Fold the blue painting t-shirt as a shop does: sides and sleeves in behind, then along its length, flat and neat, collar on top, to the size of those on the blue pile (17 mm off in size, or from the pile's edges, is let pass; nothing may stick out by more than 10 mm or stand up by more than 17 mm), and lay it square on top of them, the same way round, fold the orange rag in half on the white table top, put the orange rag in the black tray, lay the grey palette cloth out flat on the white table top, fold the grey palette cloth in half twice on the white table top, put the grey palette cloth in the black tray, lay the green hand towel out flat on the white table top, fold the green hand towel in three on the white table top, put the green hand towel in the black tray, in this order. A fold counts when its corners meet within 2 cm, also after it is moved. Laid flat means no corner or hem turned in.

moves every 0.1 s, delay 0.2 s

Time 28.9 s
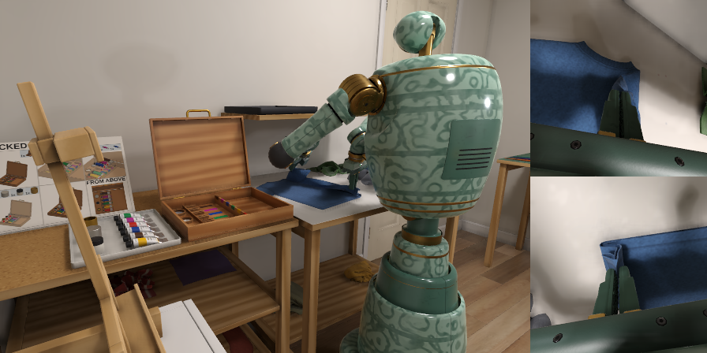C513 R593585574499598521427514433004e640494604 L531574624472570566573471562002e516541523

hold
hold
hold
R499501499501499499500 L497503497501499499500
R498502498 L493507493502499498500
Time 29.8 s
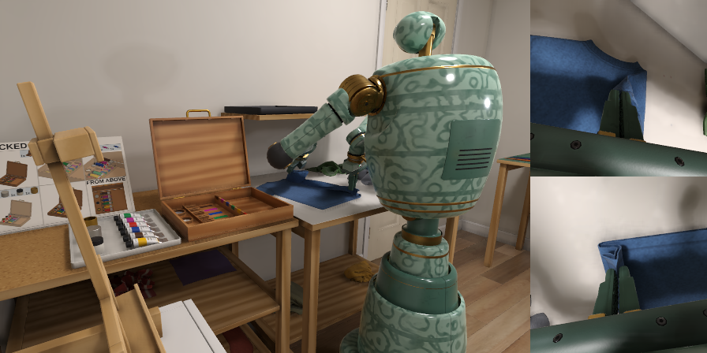C513 R592586574500597523428516433004e638495602 L528577622474569567572467561002e514541519

R499503499 L495511495502500497500
R499503498501499499500 L495512495502500497500
R499503498501499499500 L496512496502500498500
R499503499502500499500 L498513497502500498500
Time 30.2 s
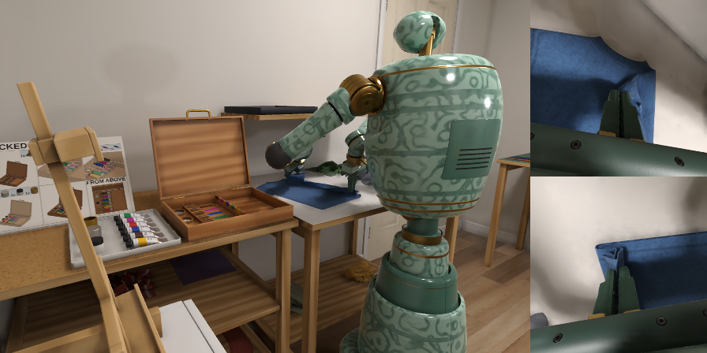C513 R591588573501597524428518433004e638498601 L526582620477568569571463560002e513540515

R499503499502500499500 L499514498502500497500
R500503499e499507499 L499513499502500497500e500501496
R500502499 L499508499e499500498
L500502499501500500500e499499499
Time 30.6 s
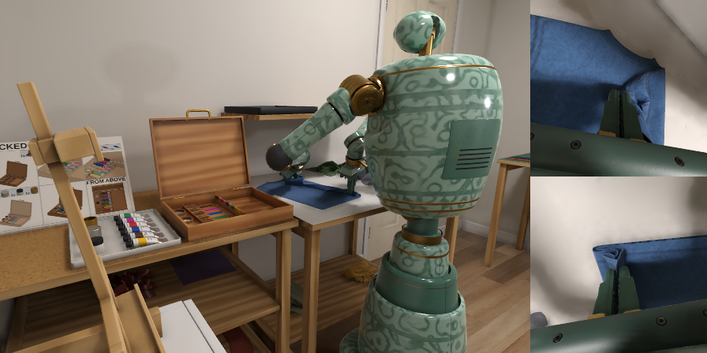C513 R590589573503596527429521433004e636499600 L525588619479567571569459559002e513541512

hold
hold
hold
hold
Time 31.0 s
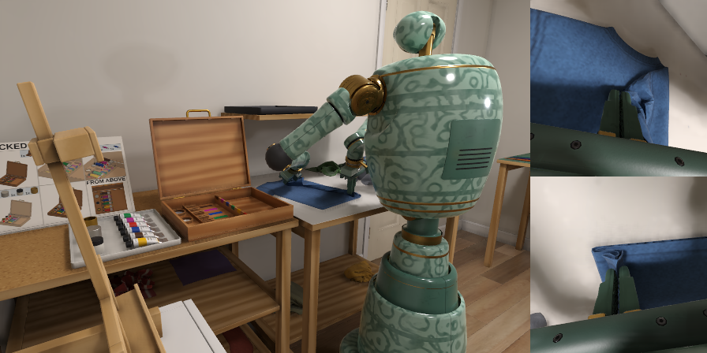C513 R590590572503596527429520433004e636500600 L524589619479566572569458559002e513541511

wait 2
R498500498498500502531 L497499498498500502533
R496500496496500504500 L494498495496500505500
R494500495495500505500 L494497494495500506500
R494500494495500505500 L494497494495500506500
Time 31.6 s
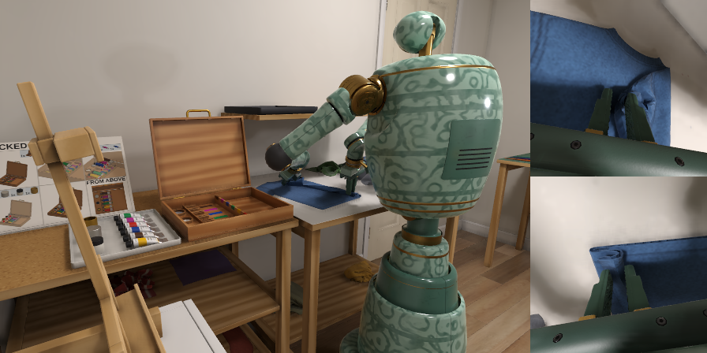C513 R590590572501597525428518433033e637501600 L523589618478567571570460559033e513541512

R494500494496500505500 L493497494495500506500
R495500495496500505500 L493497495495500506500
R497500497 L496498497
hold
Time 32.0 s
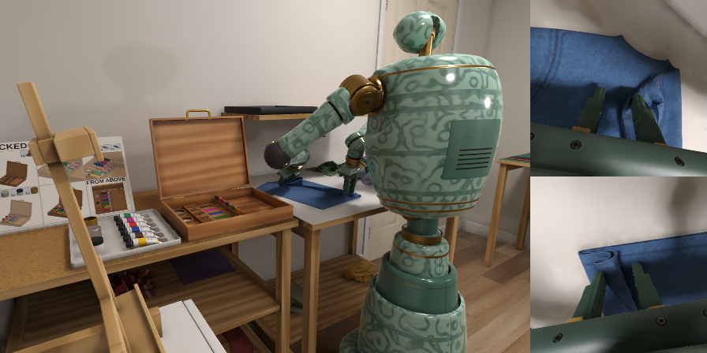C513 R587590570494598518427508432035e639503602 L521588616472570566573471562035e512539512

L500500499
hold
R500499500
hold
R499500499499500501500 L500500499499500501500
R497500496498499502500 L497501496497500503500
R495500495498498502500 L495502494496500505500
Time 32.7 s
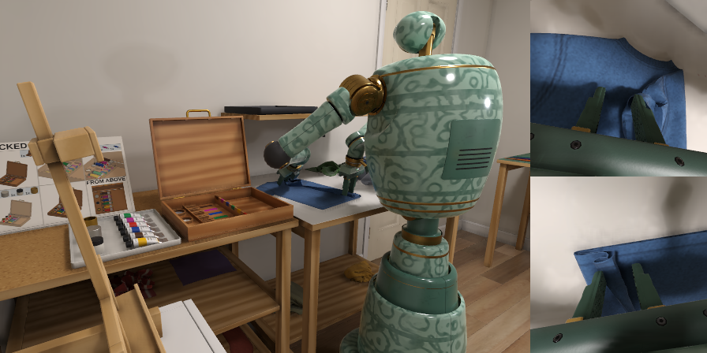C513 R587590569492598517427506432035e640503603 L520588615471571564574474562035e512539512

R493501494498498503500 L494503493495500506500
R493501494497499503500 L494503493495500506500
R494500494497499503500 L493502494495500506500
R494500494497498503500 L493502494495500506500
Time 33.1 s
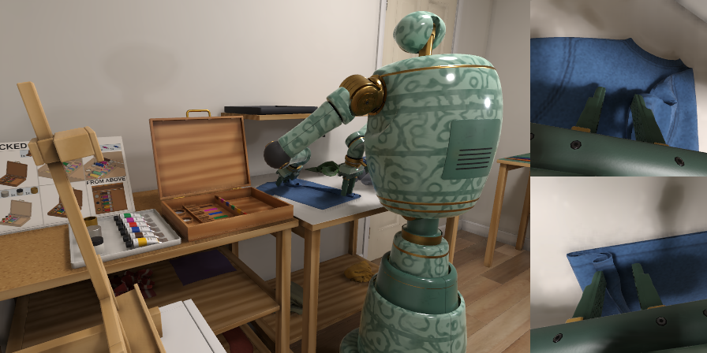C513 R584590567489598513429501430035e641505603 L518589613466572560575482564035e512539513

R493501493498498502500 L492502493496500505500
R492501494498498502500 L491501492497500504500
R492500493498498502500 L490501492498500503500
R493500494498498503500 L491501493498500503500
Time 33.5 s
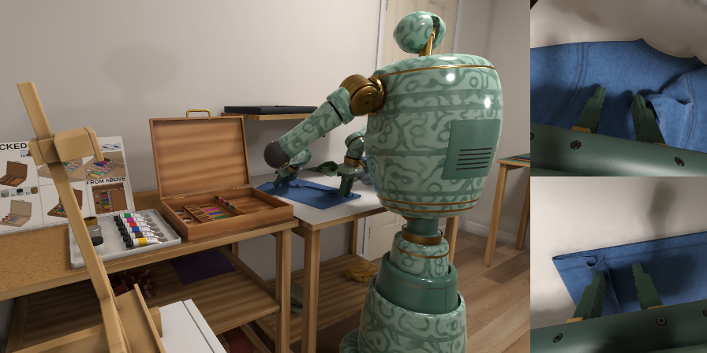C513 R582590565485598509430496428035e641507603 L515590610460573555576493564035e512539513

R493501494498497503500 L491501493498500503500
R494501494498498502500 L491501493498500503500
R497500496498499501500
L499499498499499500500
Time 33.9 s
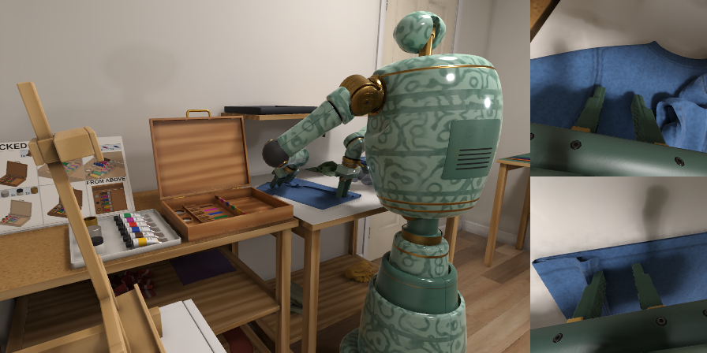C513 R578591562481598505433491426035e640508602 L511590607457573553576498564035e510538511

hold
R500499500 L501499500500500500500
L500500500
hold
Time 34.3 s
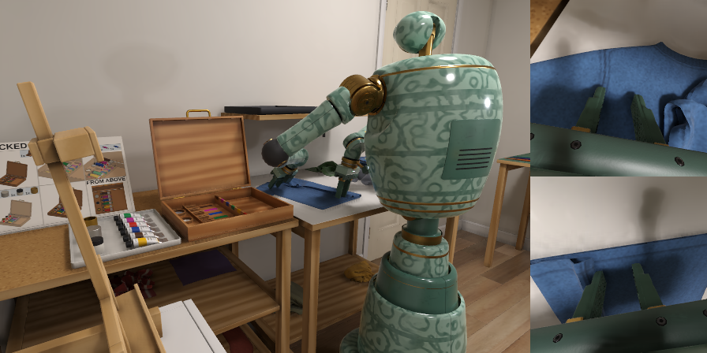C513 R577591561480598503434489426035e641509602 L509590606456573552576500565035e510537511

hold
hold
R502488505502500500540e503493504
R504476511503500500540
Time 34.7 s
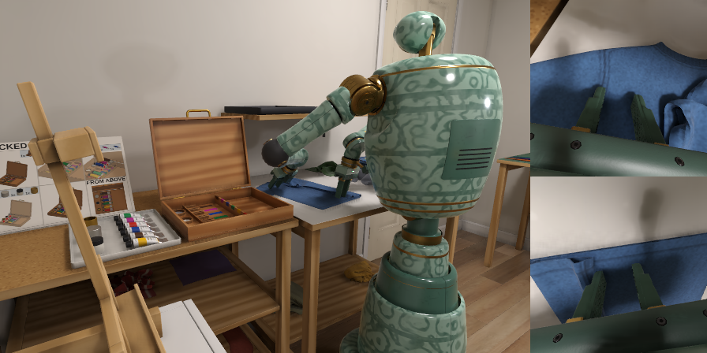C513 R577591561480598504434489426035e640509602 L509591606456573552576500565035e510537511

R505472515503500500540
R506472515503500500534
R507473516505500501500
R507473517506500502500
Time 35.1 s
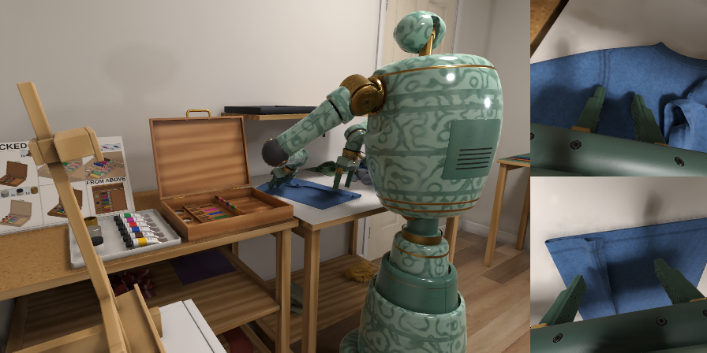C513 R579582566480598507434492425102e642503604 L509591606456573552576500565035e510537511

R507473518506500503500
R507473518505500503500
R507473517505500503500
R508473518506500502500e514480507
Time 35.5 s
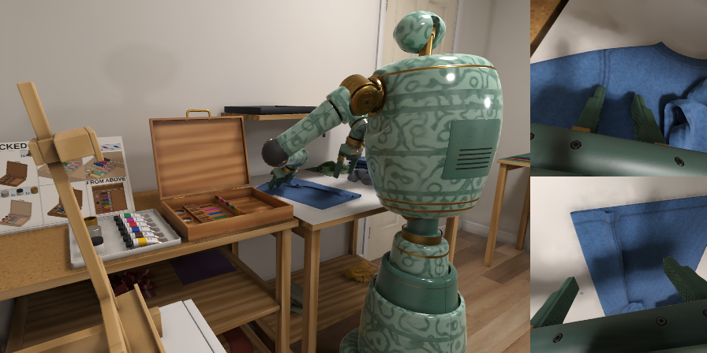C513 R582570574476596515434496425110e647493608 L509591606456573552576500565035e510537511

R508474518506500502500
R507475516505501502500
R504484510503501502500
R501494503
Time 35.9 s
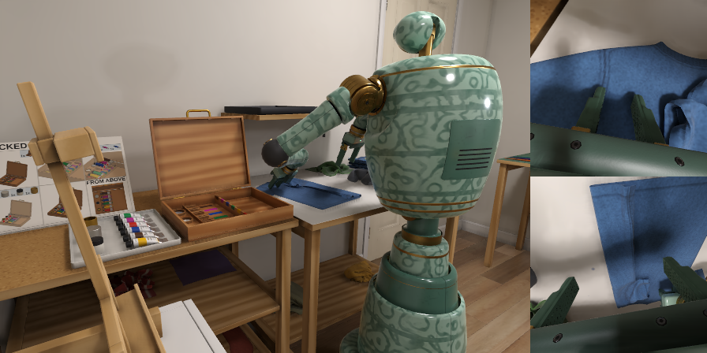C513 R585559582473593523434499425110e653484611 L509591606456573552576500565035e510537511

hold
R500500500
hold
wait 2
R501500500
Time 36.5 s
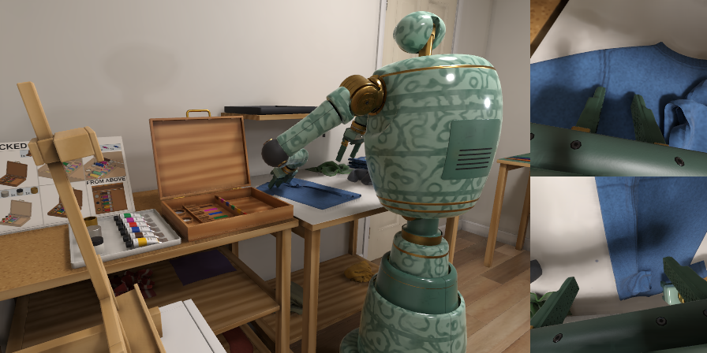C513 R586556583472593524434500425110e655480612 L509591606456573552576500565035e510537511

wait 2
R500500499
hold
L503496502499500500472
L506490505498500499500
L509486508498500498500
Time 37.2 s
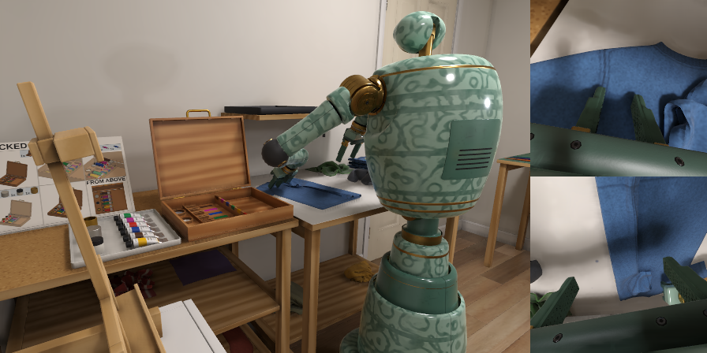C513 R586556583472593524434500425110e655480612 L509591606456573552576500565035e510537511

L510484508498500498500e500497512
L513487511498500498500
L519490517
L523493521
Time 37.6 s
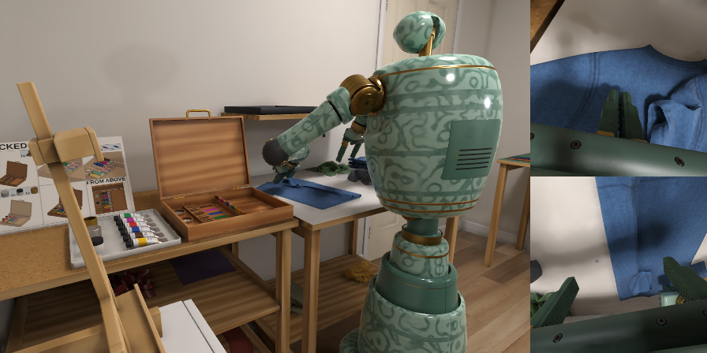C513 R586556583472593524434500425110e655480612 L513586609457576550576500565004e510537514

L524493521
L521496518
L516503513
L512507510
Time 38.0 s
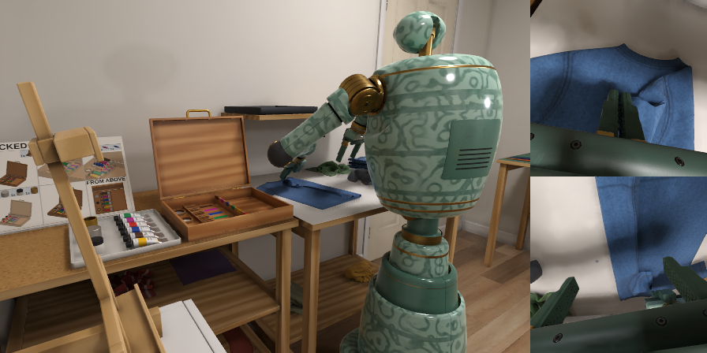C513 R586556583472593524434500425110e655480612 L522582617458577549576500565004e516541524

L511508508
L507508505
L502509501
L499510498
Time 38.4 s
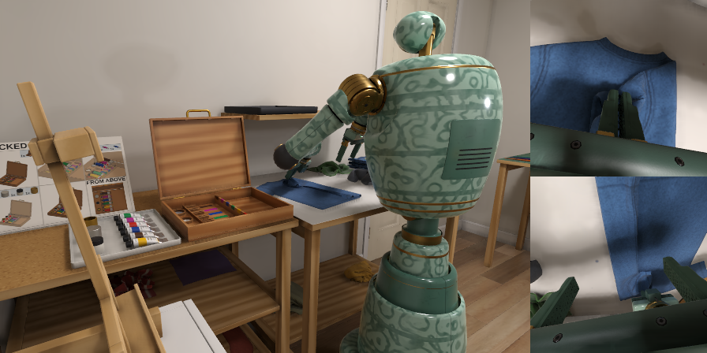C513 R586556583472593524434500425110e655480612 L527585622458577549576500565004e521544529

L498510497e498499498
L497508496
L495504496
L493502494
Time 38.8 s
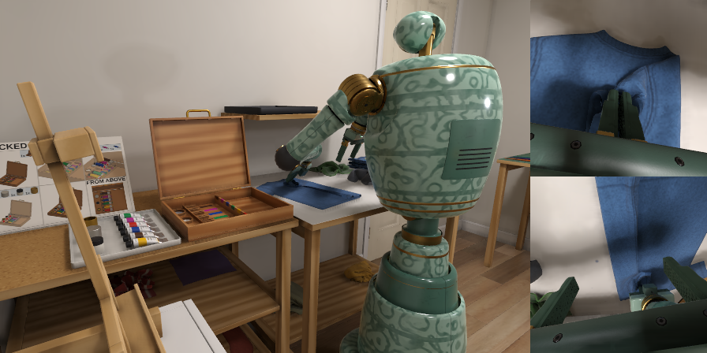C513 R586556583472593524434500425110e655480612 L527589622458577549576500565004e521545529

L493501494
L494500494
L493500495
L493501494
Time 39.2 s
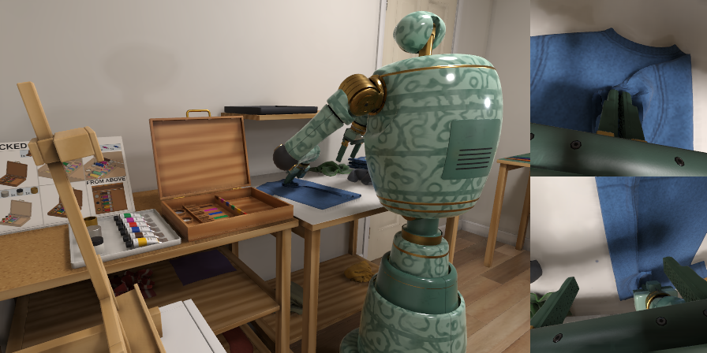C513 R586556583472593524434500425110e655480612 L525590620458577549576500565004e519544527

L493501493
L493500492
L493500492
L493500492
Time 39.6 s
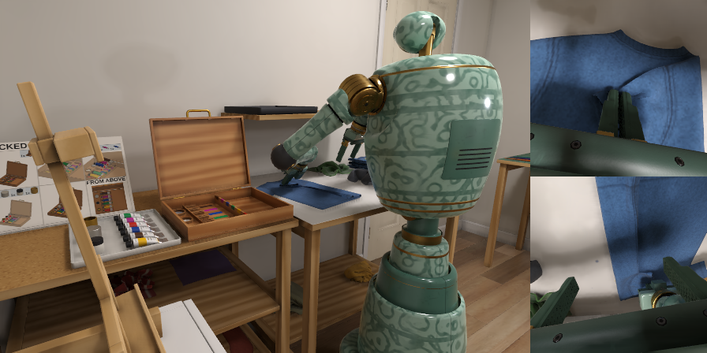C513 R586556583472593524434499425110e655480612 L522591618458577549576500565004e517543524

L492500493
L493500493
L493500492
L494500494
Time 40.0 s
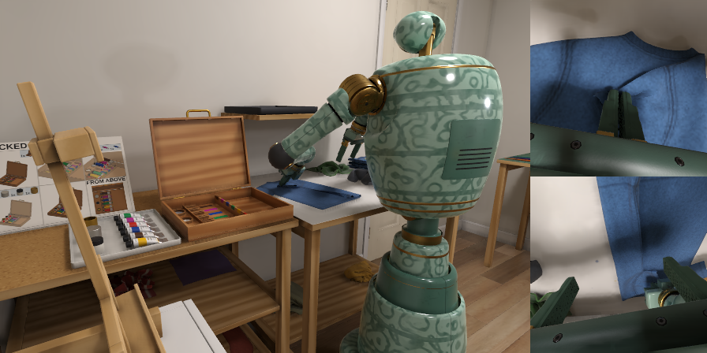C513 R586556583472593524434499425110e655480612 L519591614458577549576500565004e515541521

L497500497
hold
hold
hold
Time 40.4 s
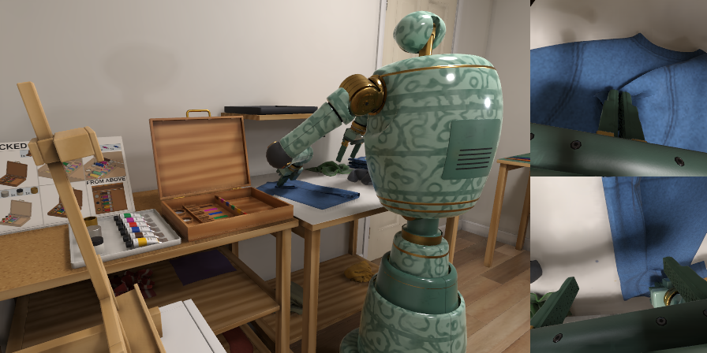C513 R586556583472593524434500425110e655480612 L517591612458577549576500565004e514540518

L500495499
L500489498
L500486498
L499486497
L495488489
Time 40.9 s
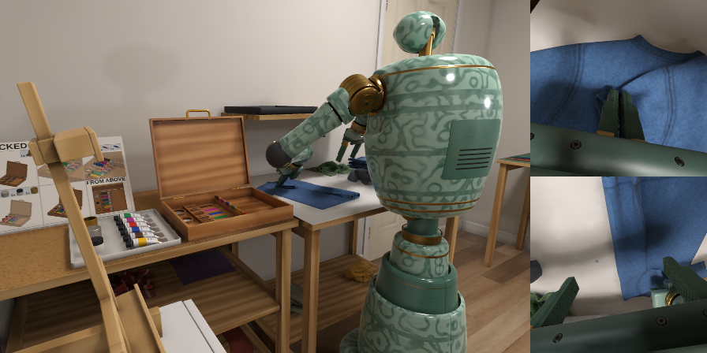C513 R586556583472593524434500425110e655480612 L517589612458577549576500565004e513540518

L491489480e486485483
L490490476
L489491475
L489490475
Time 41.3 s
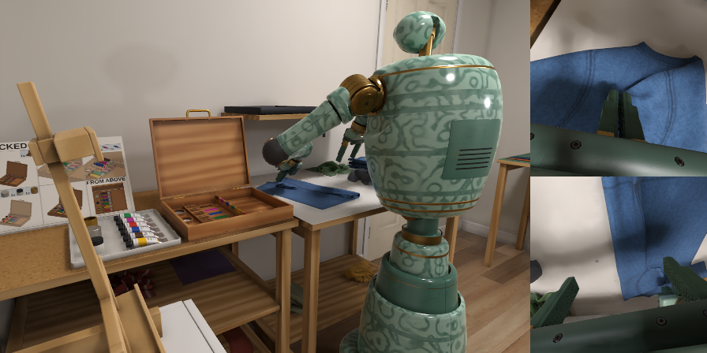C513 R586556583472593524434499425110e655480612 L515583607458576549576500565004e509536514

L490491477
L493494485
hold
hold
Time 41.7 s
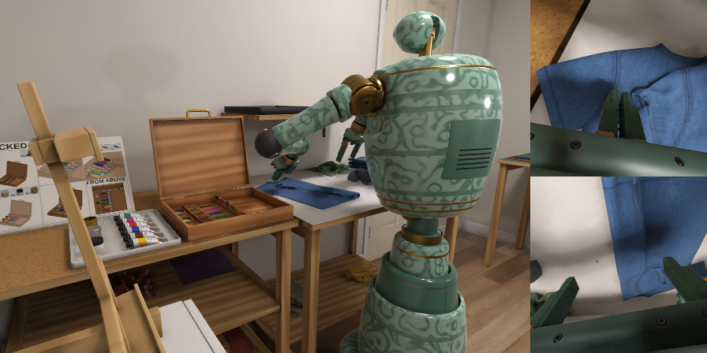C513 R586556583472593524434499425110e655480612 L510579597458576549576500565004e504528504

hold
L512501511
L524503522
L530503527
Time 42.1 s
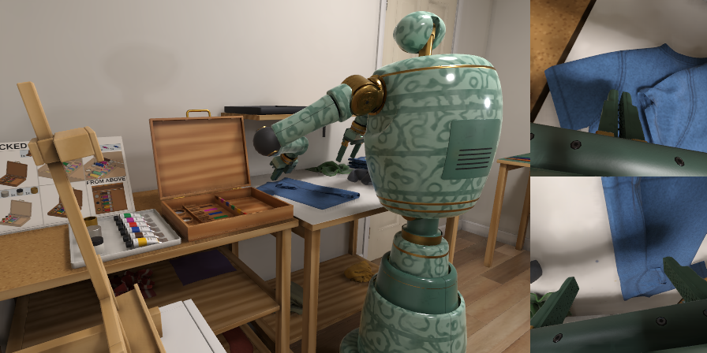C513 R586556584472593524434499425110e655480612 L509579596458577549576500565004e503527503

L529503526
L529503526
L529503525e520516531
L525506521
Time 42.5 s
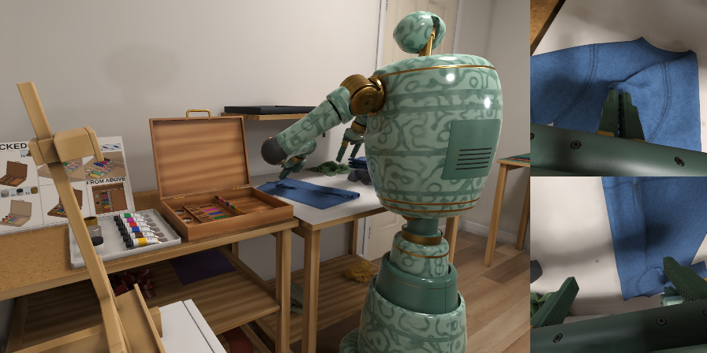C513 R586556584472593524434500425110e655480612 L520581606458577549576500565004e511537514

L520508517
L518509515
L517509513
L512510508
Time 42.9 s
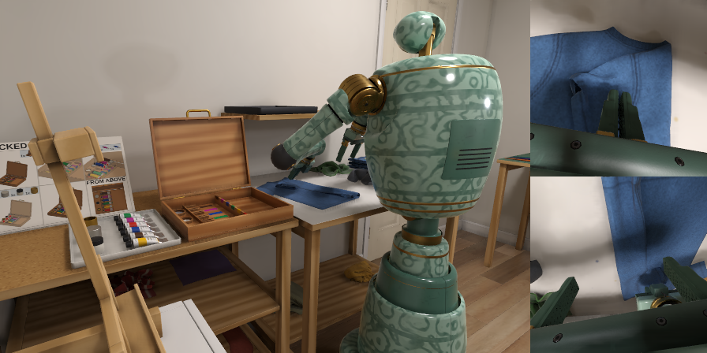C513 R586556583472593524434500425110e655480612 L531583615458577549576500565004e519543525

L505512503
L502513501
L502512501
L504506503
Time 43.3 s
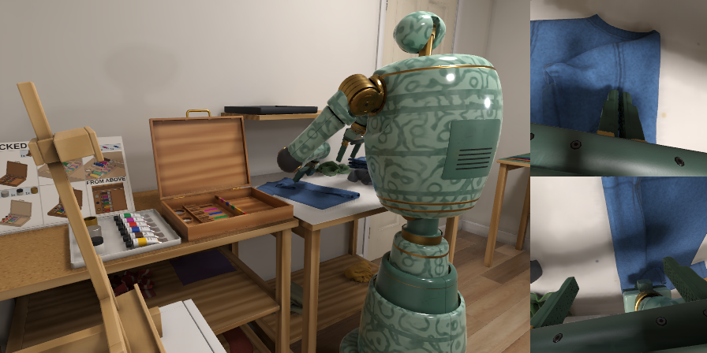C513 R586556583472593524434500425110e655480612 L536588619458577549576500565004e523547529

L506502504
L507501504
L506500505
L506500505
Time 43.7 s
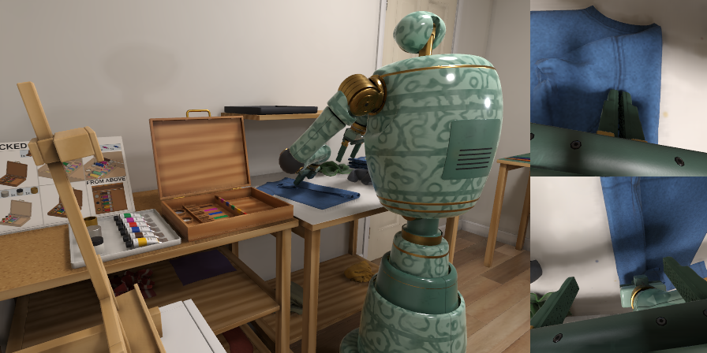C513 R586556583472593524434500425110e655480612 L537591621458577549576500565004e525548530

L506500505
L504500503
hold
hold
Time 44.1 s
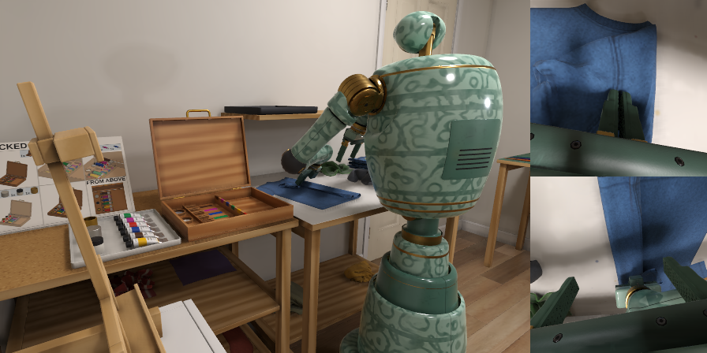C513 R586556583472593524434500425110e655480612 L539591623458577549576500565004e527548532

hold
L504500502
L506500504
L507500506e503499507
L506500505
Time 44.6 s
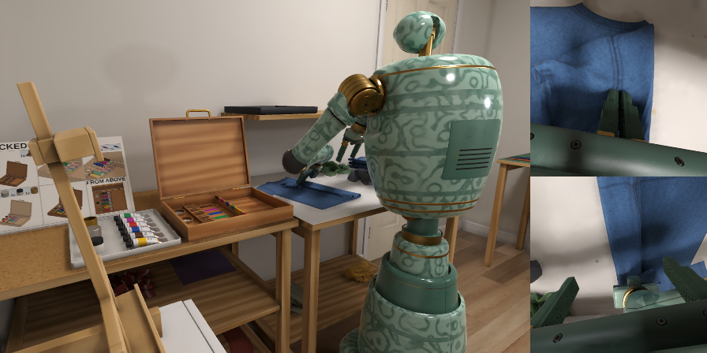C513 R586556583472593524434500425110e655480612 L541591623458577549576500565004e528549533

L506500505
L506499505
L504494503
L501489501
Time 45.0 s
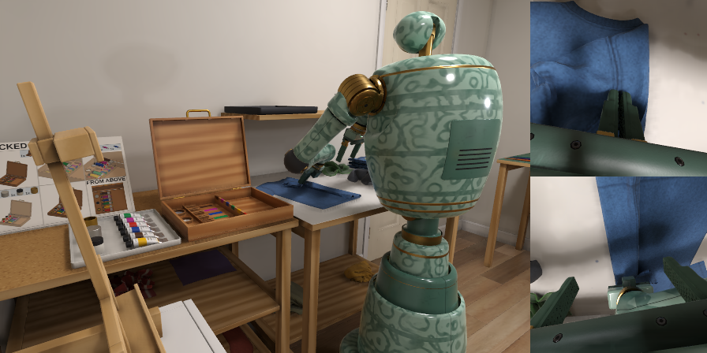C513 R586556583472593524434500425110e655481612 L543591626458577549576500565004e530549536

L500486500
L499486498
L491487491
L481489482
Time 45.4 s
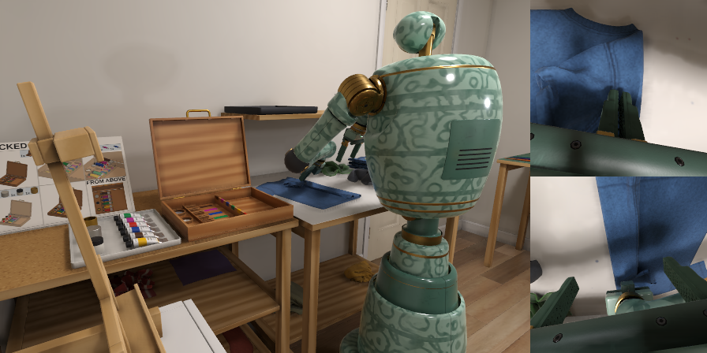C513 R586556583472593524434500425110e655480612 L544587626459577549576500565004e530549537

L476490477e477491478
L476490477e476489477
L476490478e478488477
L476491477e479488476
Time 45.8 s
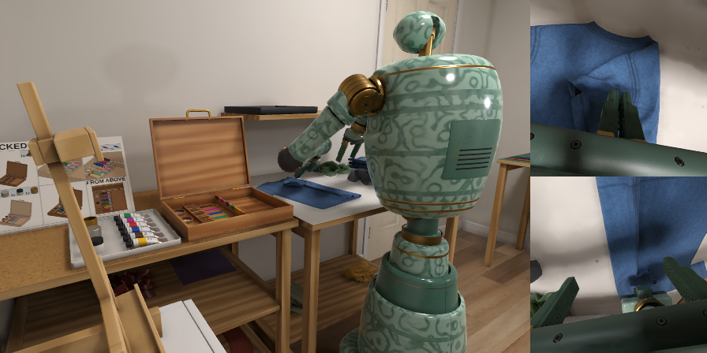C513 R586556583472593524434499425110e655480612 L536582619458577549576500565004e524546530

L474494476e478485474
L472498475
L470500475
L470500475
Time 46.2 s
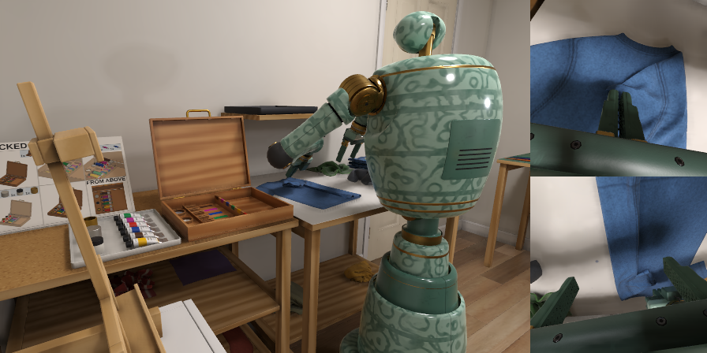C513 R586556583472593524434499425110e655481612 L525579609458576549576500565004e514541520

L470500475
L472499476
L483499485
hold
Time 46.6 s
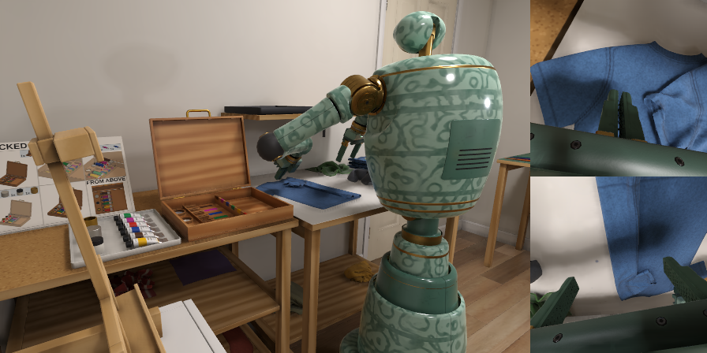C513 R586556583472593524434499425110e655481612 L512579598458576549576500565004e506532507

L500500500
hold
hold
hold
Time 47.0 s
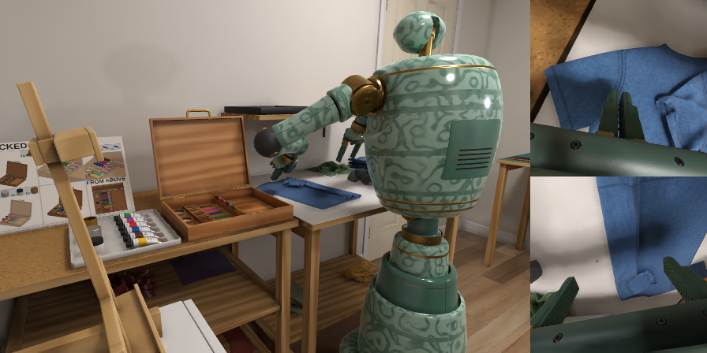C513 R586556584472593524434499425110e655481612 L510579596458576549576500565004e504528503

L501500501
L503500504 B499501502
L506499507500501500500 B498503505
L508499509500502500500 B498504508
L510500513500502500500 B497505511
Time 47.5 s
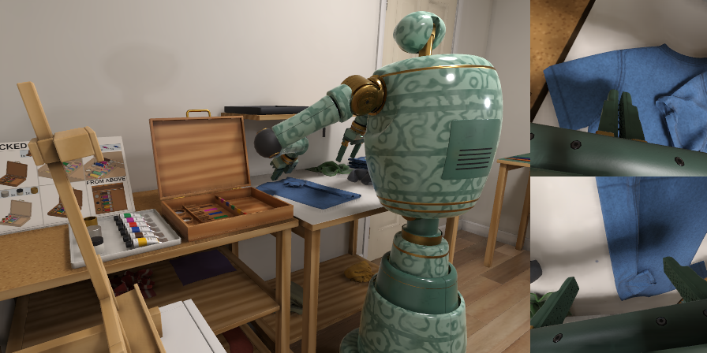C513 R585556583472593524434499425110e655480612 L510579596458576549576500565004e504529503

L513500517500503500500 B496506513
L516499519500503500500 B496507515
L518499521500504500500 B495507517
L519500524500504500500 B494508519
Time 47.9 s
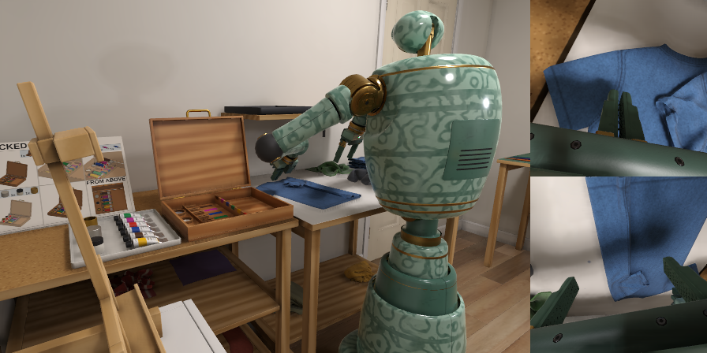C513 R582556580471593523436499423110e650480611 L510579596458577549576500565004e505533502

L521499526500504500500e510510525 B494509521
L522499527501504500500e511508527 B494510522
L523500529501505500500 B493510522
L524499529500505500500 B493511523
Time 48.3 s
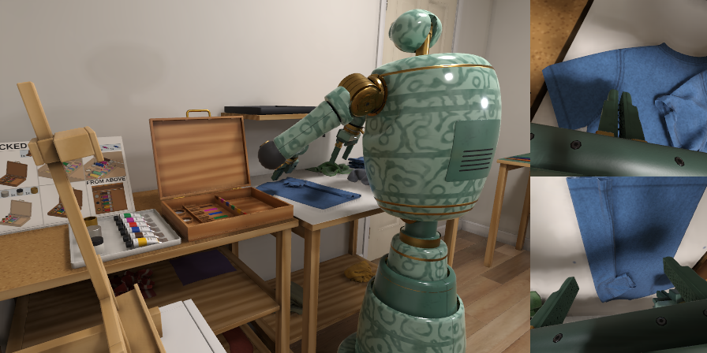C513 R575556573470593522440500420110e642480608 L510579596458577549576500565004e507538502

L525498529500505500500 B493511524
L524499529500505500500 B493511524
L524500529500505500500 B493510523
L523499528501505500500 B494510522
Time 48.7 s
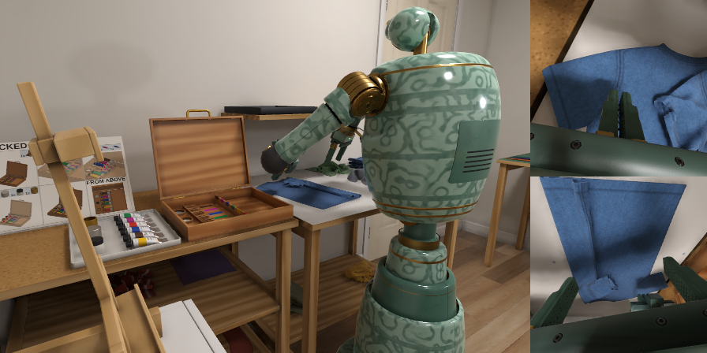C513 R567556565468593520446500416110e631480604 L510579596458577549576500565004e510542501

L522499527501505500500 B494510521
L520499525500504500500e510499524 B494509520
L519499523500504500500 B494508519
L517498520500503500500 B495507517
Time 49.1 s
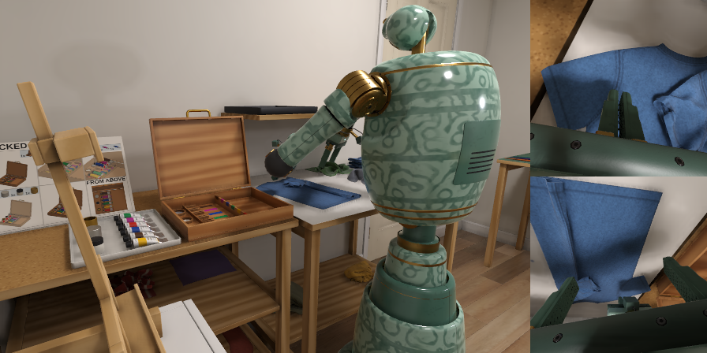C513 R561556556467593518452500412110e622480599 L510579596459577549577500564004e513544500

L515499517500503500500 B496507514
L512500515500503500500 B497506512
L509500512 B497504510
L507499509501501500500 B498503507
